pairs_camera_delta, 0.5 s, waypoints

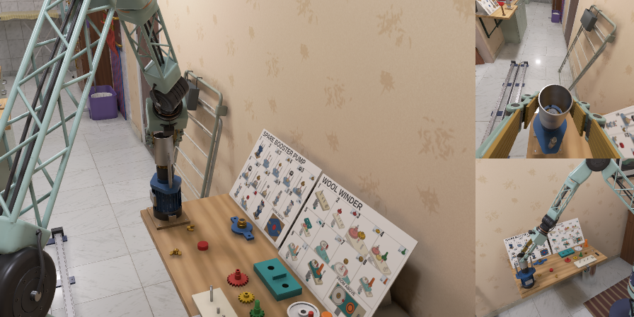R -256 -62 1658, -19 37 91, 96 -11 25, 67. Base. Camera 913, 0 -92 -40

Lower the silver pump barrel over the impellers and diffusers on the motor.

position x=+1 y=+8 z=+2 rotation rx=+0.1 ry=+0.0 rz=+0.0 grip=-8
